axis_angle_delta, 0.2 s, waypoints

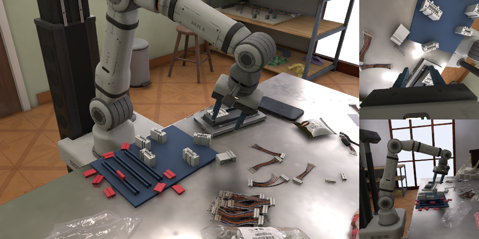R 457 90 819, -32 11 -94, -90 -36 26, 54. Camera 871 -530 1271, -58 62 -52, 72 69 1

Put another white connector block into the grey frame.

position: 2.7 -3.1 -0.8; rotation: 0.59 0.29 0.76 21.1
